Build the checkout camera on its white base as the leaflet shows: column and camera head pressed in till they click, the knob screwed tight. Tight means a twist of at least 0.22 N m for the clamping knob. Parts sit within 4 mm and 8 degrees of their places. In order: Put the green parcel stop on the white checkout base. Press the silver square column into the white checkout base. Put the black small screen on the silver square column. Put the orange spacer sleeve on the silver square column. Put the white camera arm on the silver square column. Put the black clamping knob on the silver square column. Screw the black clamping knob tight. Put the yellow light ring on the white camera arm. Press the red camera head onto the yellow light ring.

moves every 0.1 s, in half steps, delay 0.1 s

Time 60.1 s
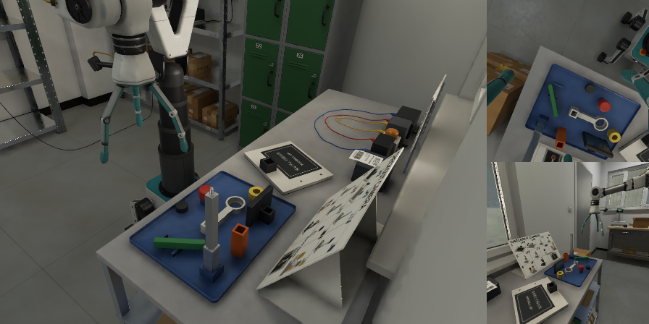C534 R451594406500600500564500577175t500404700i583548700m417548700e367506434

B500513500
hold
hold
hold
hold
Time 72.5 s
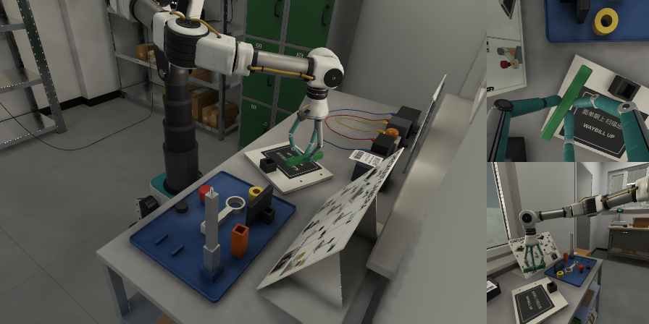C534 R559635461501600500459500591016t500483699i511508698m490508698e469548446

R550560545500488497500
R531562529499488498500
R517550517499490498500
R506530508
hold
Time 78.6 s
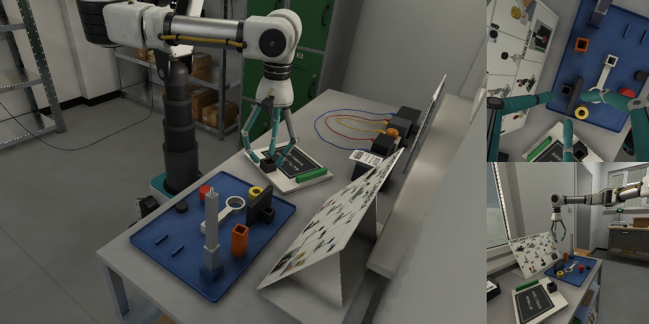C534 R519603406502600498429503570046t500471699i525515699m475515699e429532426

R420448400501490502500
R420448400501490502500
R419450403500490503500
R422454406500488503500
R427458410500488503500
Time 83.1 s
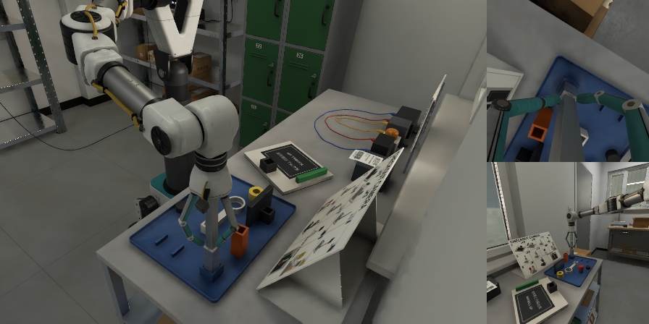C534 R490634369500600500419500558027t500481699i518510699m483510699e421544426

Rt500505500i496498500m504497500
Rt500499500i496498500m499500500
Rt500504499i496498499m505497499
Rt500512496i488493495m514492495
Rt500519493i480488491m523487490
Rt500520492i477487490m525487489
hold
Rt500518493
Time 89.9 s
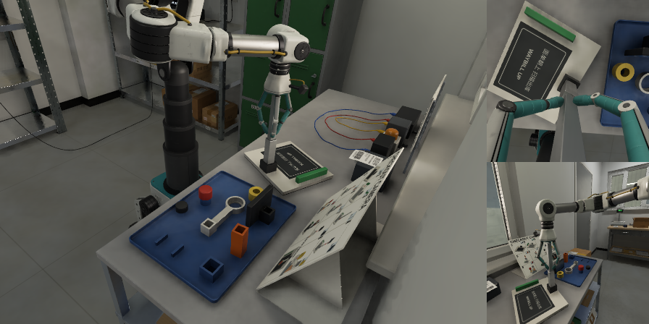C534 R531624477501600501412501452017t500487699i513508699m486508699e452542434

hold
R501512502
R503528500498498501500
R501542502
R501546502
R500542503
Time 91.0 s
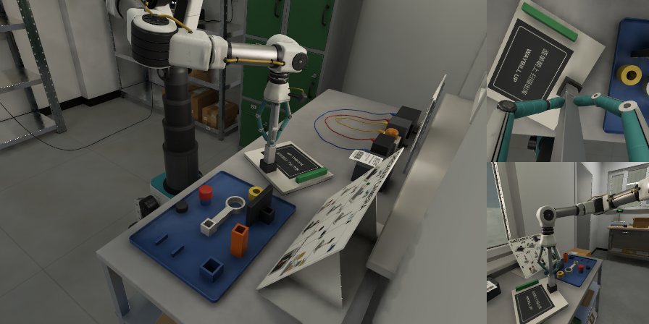C534 R532631477501600501413502451016t500489698i513509698m486509699e453546435

hold
R497520500
R497510500
R497498500
R497490500
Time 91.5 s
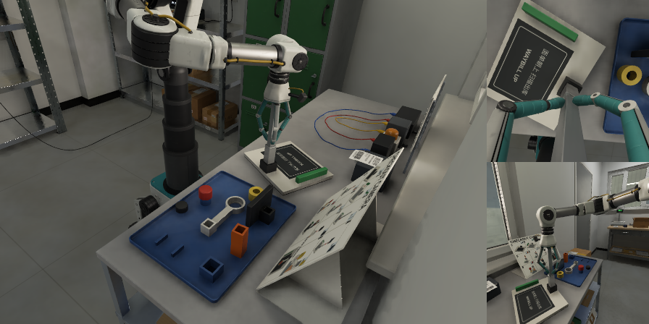C534 R532631477501600501413502451015t500489698i513507698m486507699e453546436

R497488500
hold
Ri478489491m524488490
hold
R498490501
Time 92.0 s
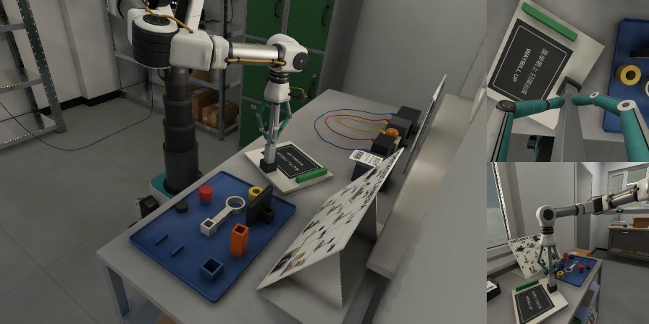C534 R532630477501600501413501451015t500488698i513506698m486506699e453546435

hold
Rt500509497i489495496m512494496
Rt500501500i499500500m500500501
Rt500499500i501500500m499500500
Rt500499499i501501499m499501499
Rt500499499i502501499m499501499
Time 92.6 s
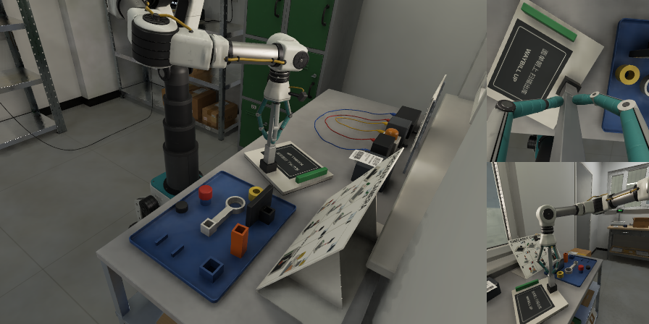C534 R531630477501600501413501451019t500486699i515506699m483507700e453545435

Rt500498500i502502500m499502500
Rt500490500i507505501m494506500
Rt500486501i509506501m492507500
Rt500490501i507505501
hold
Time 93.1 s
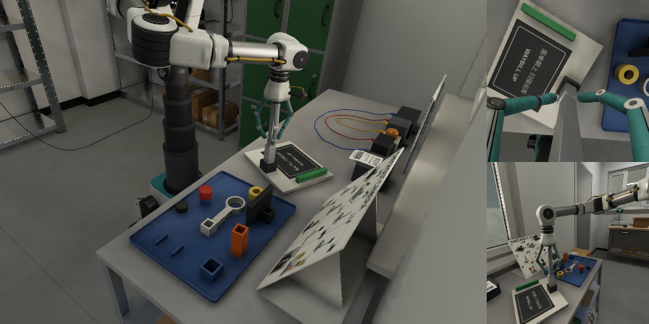C534 R531629477501600501413501451043t500471699i524513699m475514699e453545435

hold
hold
R500468503m501500500
R500434503
R500398503
R500378503
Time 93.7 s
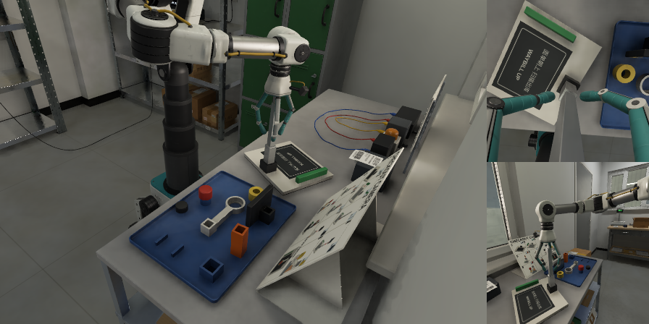C534 R531623477501600501413501451044t500471700i525514699m475515699e453543435

R500366503
R501356504t500497500i503502500m497501500e503426498
R500354503t500494500i506504500m494503500
R499356496
R494380468t500497500
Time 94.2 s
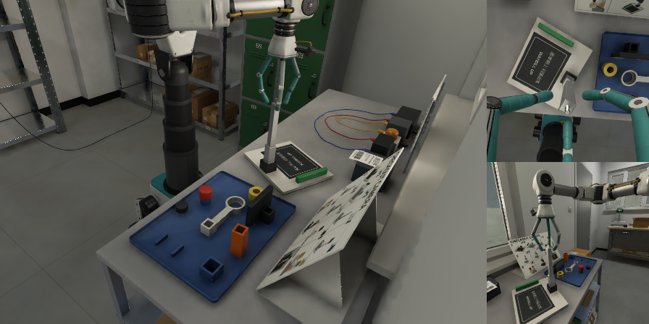C534 R531595477501600501413501451054t500466700i529516699m471517699e453529434

R491414437498502501500
R485474409
R485530395498504501500
R485576395
R486596399
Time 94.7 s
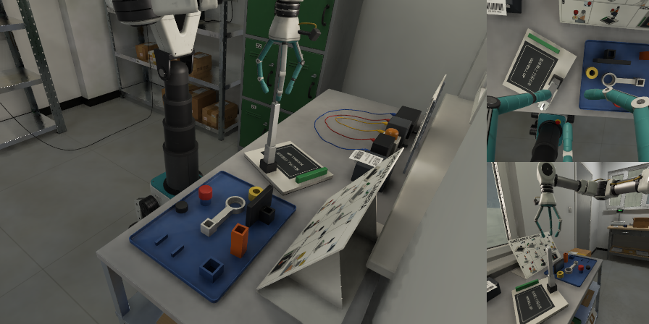C534 R529585461501600501412501452058t500465700i530517699m469517699e447523431

R486606406500502500500
R486608409
R487608411498504501500
R487608411
R486608413
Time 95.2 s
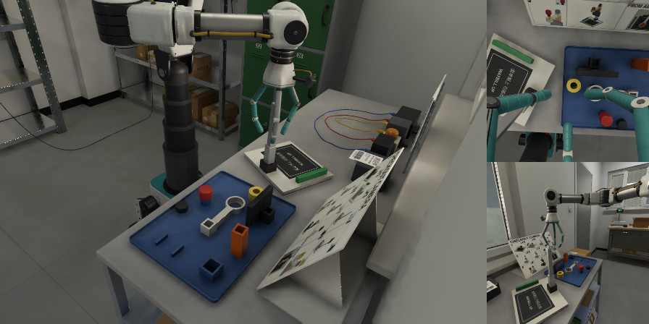C534 R526610438499600501411500454058t500465700i530517699m469517699e438535428

R487608415499502498500
R488602422
R489596434497504500500
R492584451
R495572466
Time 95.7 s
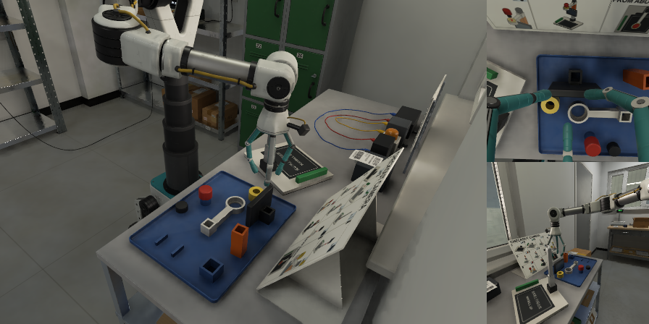C534 R524630423499600501410500455058t500465700i530517699m469517699e436543428

R497546482
hold
R500504500
R500498503
hold
hold
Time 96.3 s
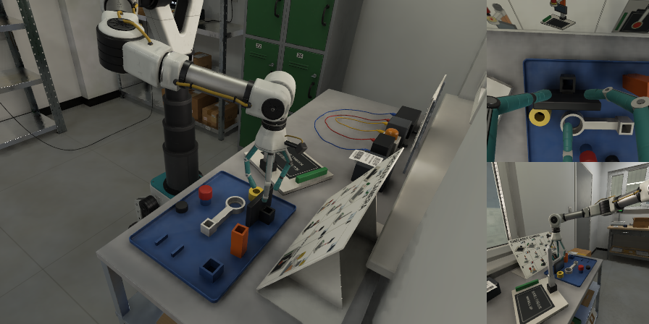C534 R523639419499600500410499456058t500465700i530517699m469517699e437547429

R500526503499502498500
R500554503500502497500
R500576503
R501574502
R501564504
R500550503
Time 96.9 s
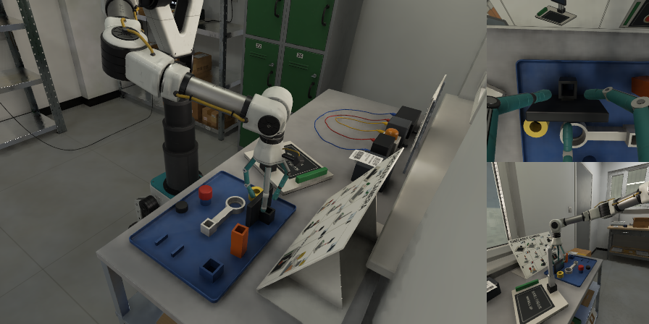C534 R523649419500600500410500457058t500465700i530517699m469517699e438553431

R500532503
hold
hold
R500498503t500503500i498499500m502499500
Rt500505500i496498500m504498500
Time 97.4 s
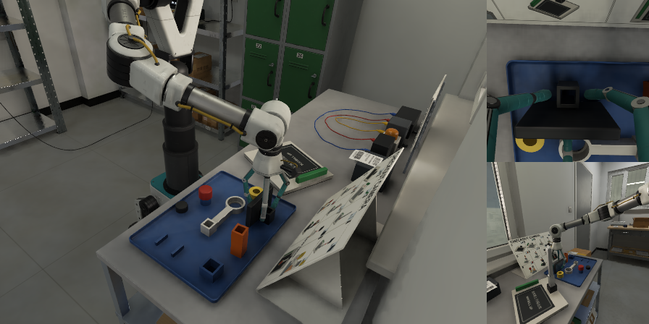C534 R523656419500600500410500457057t500465700i530517699m469517699e439556432

Rt500505500i496498500
Rt500505500i496498500m504498500
Rt500505500i496498500m504498500
Rt500505500i496497500m504498500
Rt500505500i496497500m504498500
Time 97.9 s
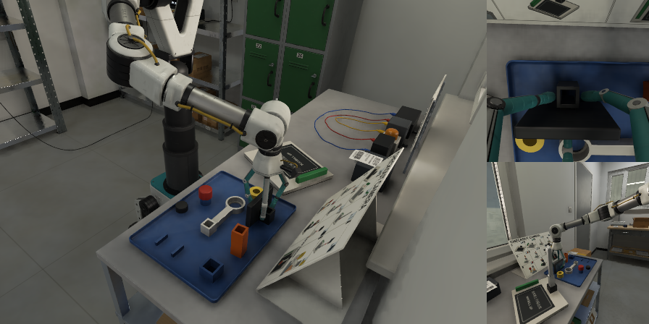C534 R523656419501600500410501457044t500473700i525514699m475514699e439556432

Rt500505500i496498500m503498500
Rt500500499i499500500m503498500
Rt500502499i498499499m501499500
Rt500506498i493495498m506496498
Rt500511497i488492496m511494496
Rt500512497i486491496m514492496
Rm513493496
hold
Ri487491496
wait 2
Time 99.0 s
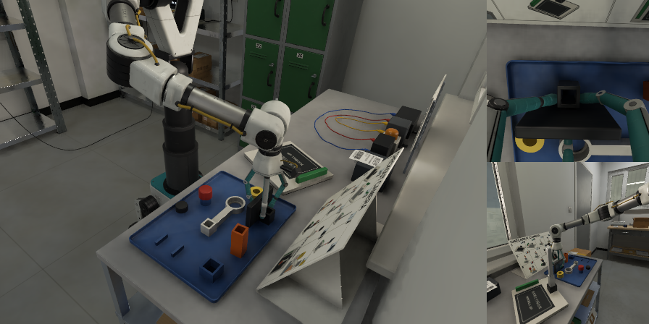C534 R523657419500600500410500457033t500478699i520512699m480512699e439556432

R500480503500506500500
R500462503500514500500
R501442504500526500500
R499432508500538500500i487490495e493466488
R501420512498544501500
R501412519498546501500
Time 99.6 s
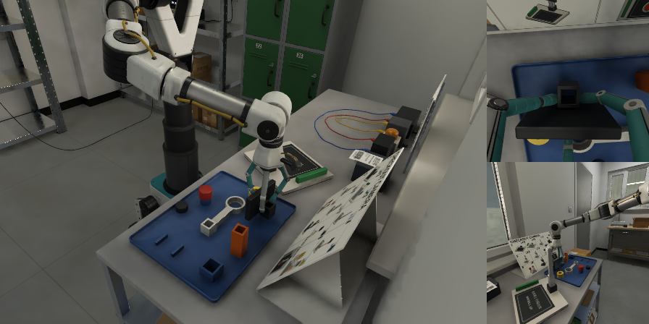C534 R523649420501600500405501468033t500478699i521512699m480512699e437553431

R504406526500546500500
R505402534500548500500
R506400538501548502500
R507400544501548502500
R509402550501548502500
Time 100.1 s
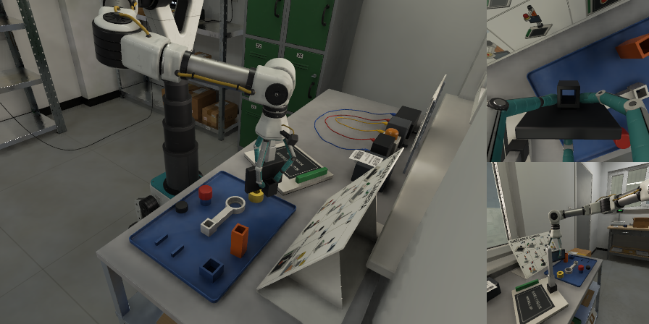C534 R524630425501600499400501503033t500478699i521512699m480512699e436544428

R510406555500546500500
R511408559500546500500
R510410562500546500500
R512412563501548502500
R513414565501548502500
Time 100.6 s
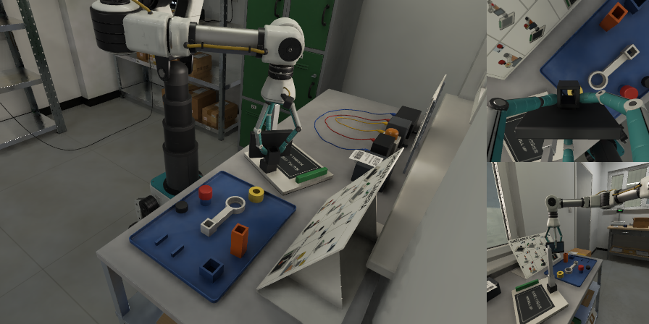C534 R527611435501600499407501536033t500478699i521512699m480512699e437536428

R512416568501548502500
R513416572500546500500i487490495m511492496
R513420572498546501500
R514420574500546500500
R514424577501548502500
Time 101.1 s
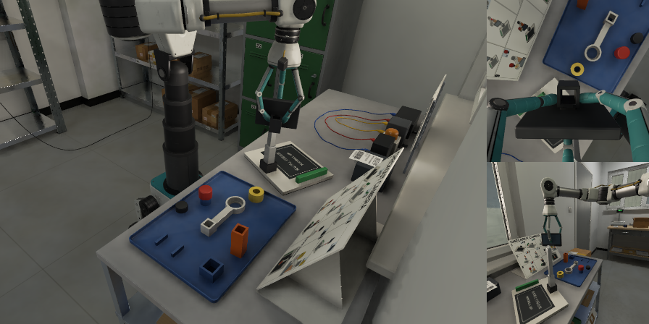C534 R529594449500600499425501566033t500478699i521512699m480512699e443529429

R514424577500548500500
R513430579500548500500
R515434581500548500500
R515446581500548500500e539466523
R515460578500546500500
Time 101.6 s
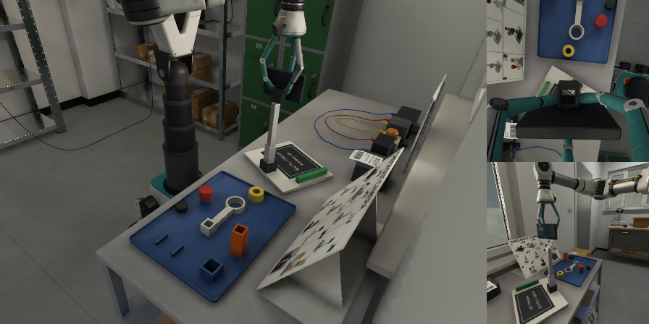C534 R533579465500600499452501588033t500478699i520512699m480512699e451522433

R512488568500546500500
R509512556500546500500
R504534536501548502500
R503540520501544502500i487489496
R501530509502532499500
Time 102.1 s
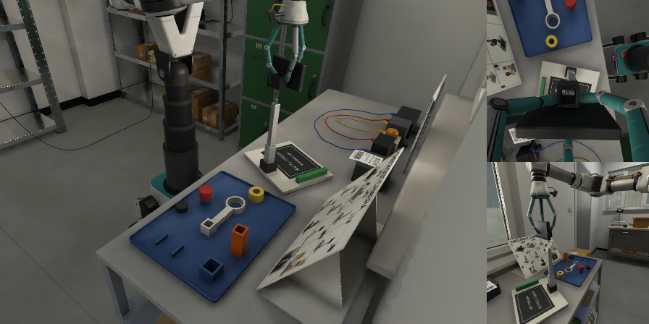C534 R535577478500600499485501599033t500478699i520512699m480512699e458519437

hold
hold
hold
hold
R491514509496502491500
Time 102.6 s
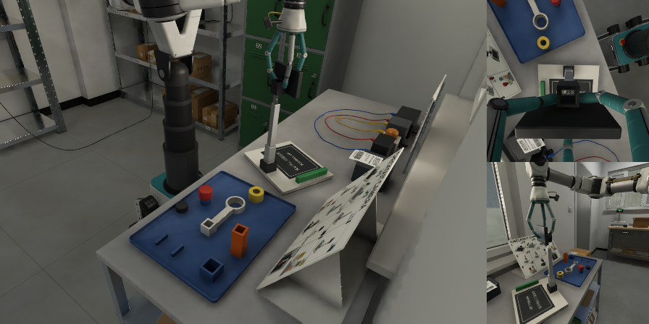C534 R535581479500600500499500600033t500478699i521512699m480512698e458521437

R484530512493502480500
R481538511493502480500
R488534507
R496524505
R501518504
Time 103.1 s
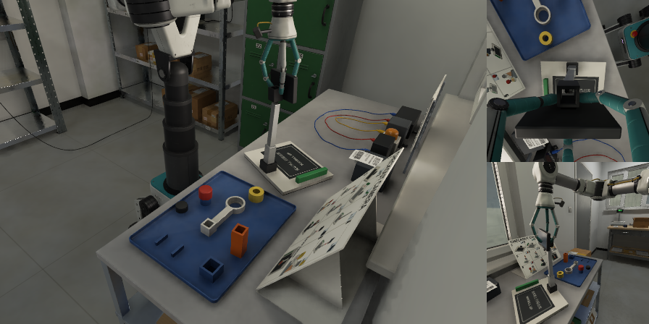C534 R533587480510599496500504600033t500478699i521512699m480512698e453524434

R504510505
R505504504
R508500501
R510500500
R507502500500500503500
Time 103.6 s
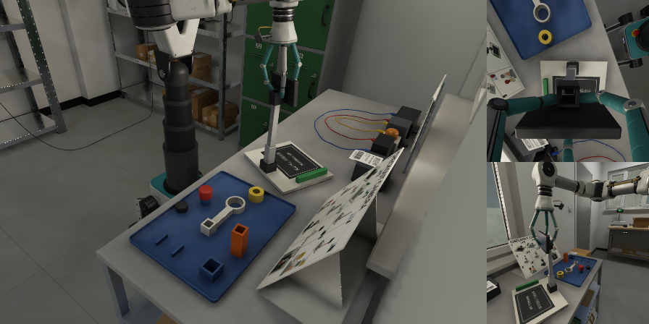C534 R535590480509600496500504600033t500478699i521511699m480512698e454525434

R504504502502500506500
R504506502503500508500
R504508502503500508500
hold
R501500504500500503500
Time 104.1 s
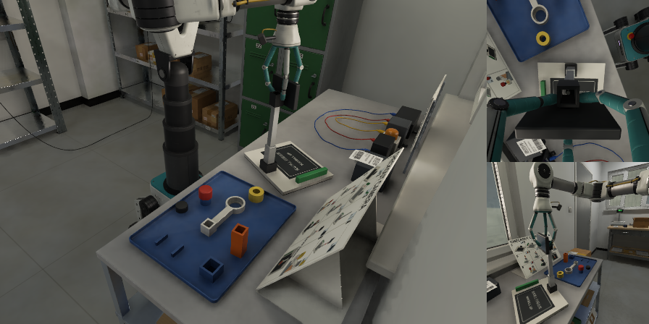C534 R535591479505600498500502600033t500478699i521511699m481512698e456526435

hold
Rt500510498i486489495m510493497
hold
hold
R501514502501500504500
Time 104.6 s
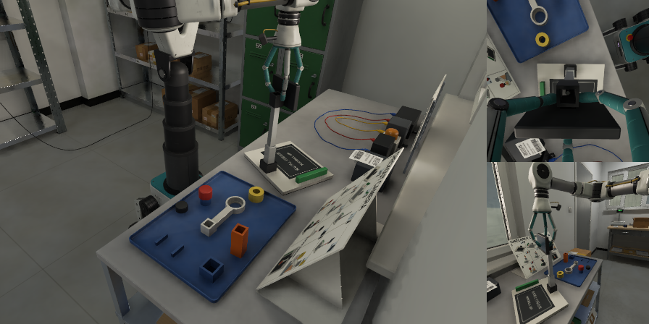C534 R535592479504600498500502600033t500477699i521511699m481511699e457526436

R503532500503500510500
R502558503
R502574503
R500588503
R500596503
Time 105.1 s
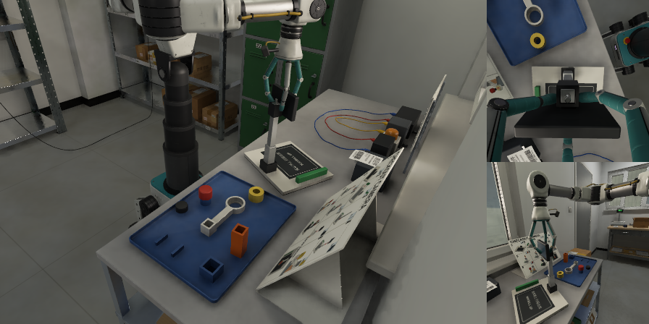C534 R535602479499600499500501600033t500477699i521511699m481511699e459531437

R500596503
R500592503
R500578503
R500566503
R498552504
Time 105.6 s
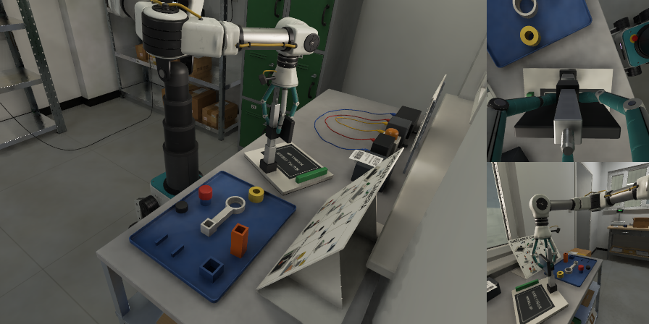C534 R535621479499600499500501600033t500477699i521511699m481511699e459541437

R500538503t501512497m509494497
R500522503
hold
R500500503
hold
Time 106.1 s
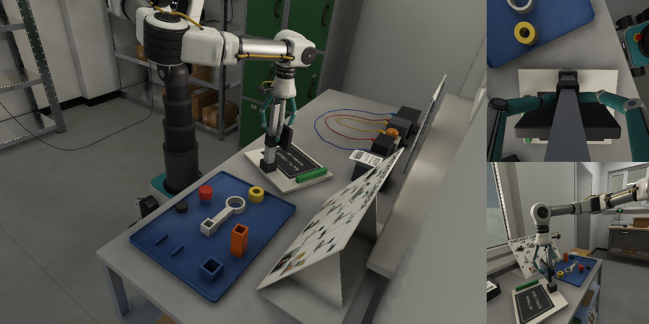C534 R535628479499600499500501600033t500477699i521511699m481511699e459545438

hold
R500500503t500506499i493495498m504497499
Rt500499500i500500501m500500501
Ri501500500m499500500
Rt500499500i501500500m499501500
Rt500498500i502501499m498501499
Rt500497500i502501500m498501500
Rt500491500i507504500m493504500
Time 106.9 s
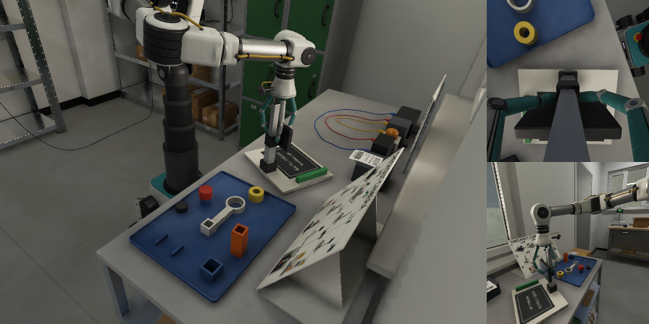C534 R535628479499600499500501600039t500474700i523512699m478513699e458545438

Rt500490500i508505500m491505501
hold
hold
hold
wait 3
R500468503
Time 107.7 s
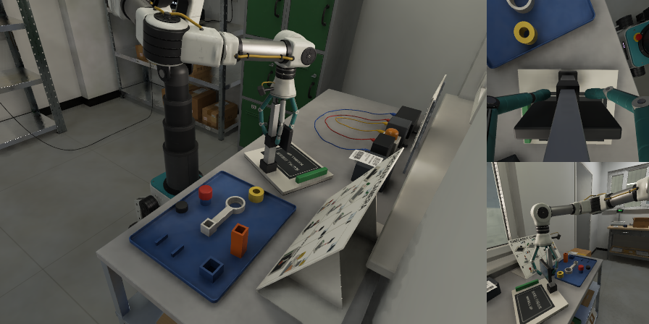C534 R535628479499600499500501600059t500463700i532518699m469518700e458545438

R500434503
R500396503
R500378503
R500364503e502430496
R500358503t500503500i497499500m502499500
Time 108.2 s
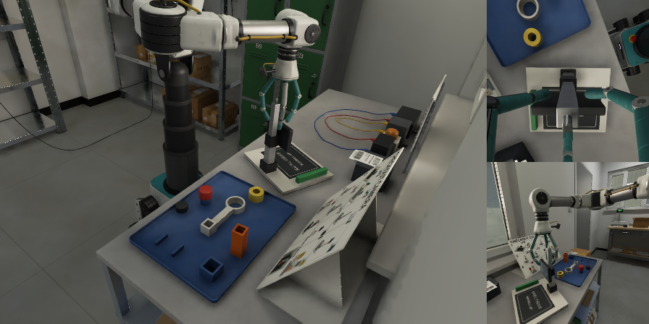C534 R535612479500600499500501600060t500463700i532518699m469518700e458538437

R498354501500496503500t500503499i496498499m504498499
R498354497501494502500t500508498i490495498m510494498
R493360478501488502500t500501500i499500500m501499500
R486376453500486500500m497502501
R473416418500484500500
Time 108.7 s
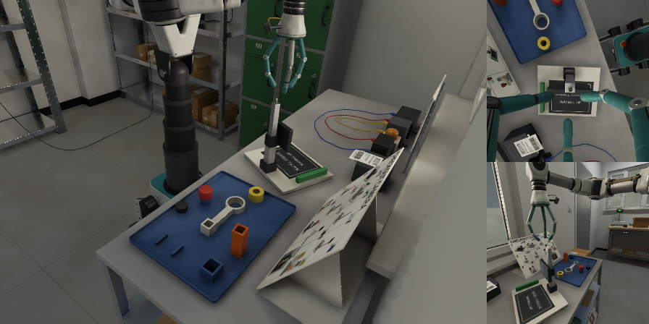C534 R535582477499600499496500600048t500468699i526515699m474514699e458523437

R464460393500484500500
R459506376500484500500
R461536375498484501500
R463558378498484501500
R465570384498484501500
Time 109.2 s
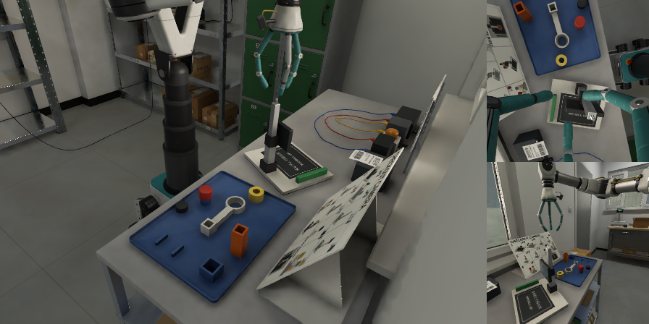C534 R527578454499600500484500599053t500467699i528516699m471517700e445521431

R465580387500484500500
R464584390500484500500
R464586393499482498500
R465586394499482498500
R465588394497484500500
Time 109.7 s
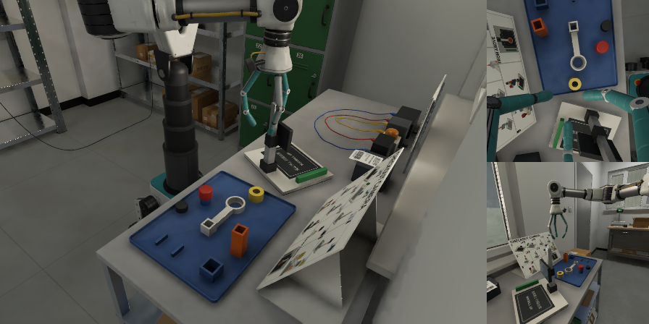C534 R519597427499600500470500596053t500467699i528516699m471517700e431530426

R466588396498484501500
R468588395497484500500
R468588395499484498500
R466588396499484498500
R467586398499484498500
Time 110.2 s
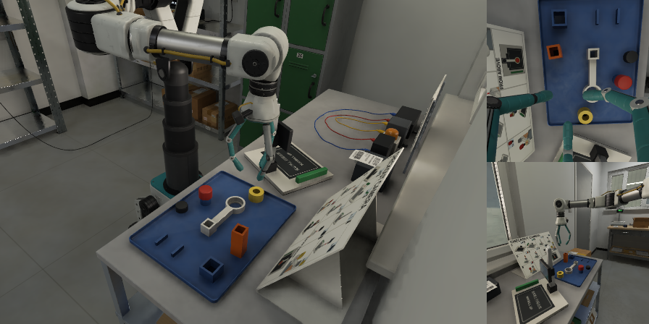C534 R512617404499600500459499591053t500467699i528516699m471517700e426538425

R469582406499484498500
R474578420499484498500
R481572440497484500500
R487564458497484500500
R491544477497488500500
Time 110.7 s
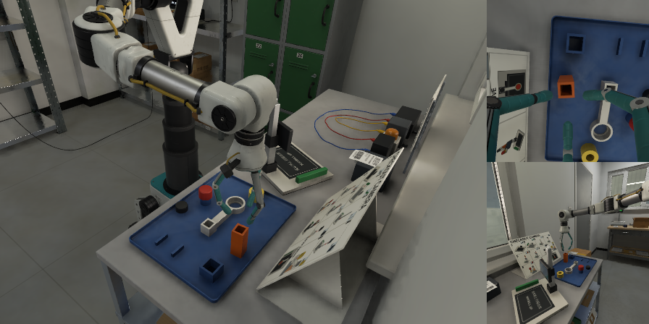C534 R507632388499600501450499586053t500467699i528516699m471517700e427544426

hold
hold
hold
hold
hold
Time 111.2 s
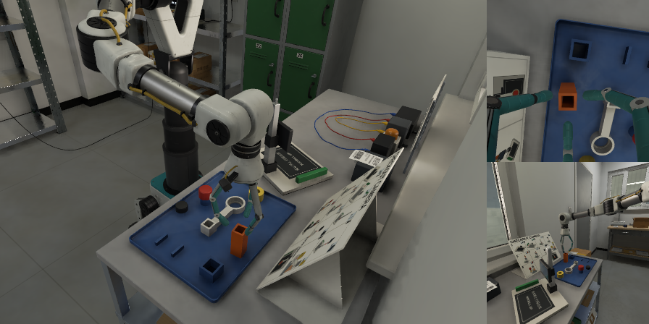C534 R506637386500600500446500584053t500467699i528516699m471517700e428547427

R500520503
R502544503
R501560504
R502560503
R500552503
R500542503
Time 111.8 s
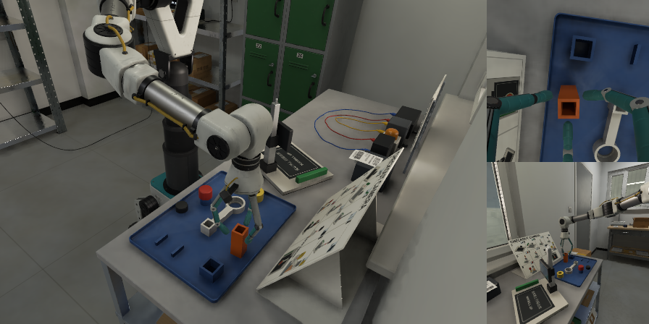C534 R506646386499600500446500584053t500467699i528516699m471517700e430551428

R500526503
hold
hold
Rt500502500i498499500m502499500
Rt500505500i496498500m504497500
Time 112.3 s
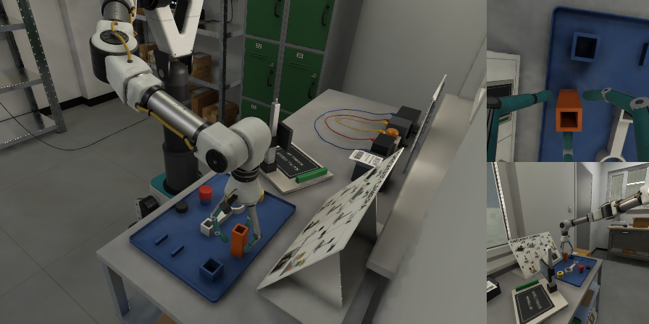C534 R506652386500600500446500584053t500467699i528516699m471517700e432554429

Rm504497500
Rt500505500i497498500m504498500
Rt500504500i497498500m504498500
Rt500504500i497498500m504498500
Rt500504500i497498500m504498500
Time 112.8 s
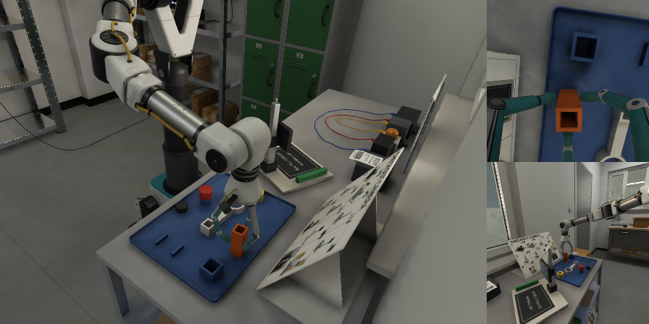C534 R506652386500600500446500584040t500475699i523514699m477513699e432554429

Rt500505500i497498500m504498500
Rt500502499m504498499
Rt500506498i491495498m509495497
Rt500509497i487492496m513492495
Rm512493496
hold
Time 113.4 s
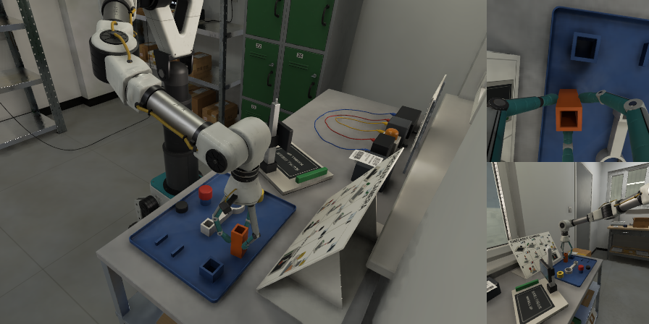C534 R506652386500600500446500584033t500478699i521512699m481511699e432554429

hold
Rt500509498i487492496
Rm512493496
R499496506
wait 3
R499476506502496499500
R501454509500492500500
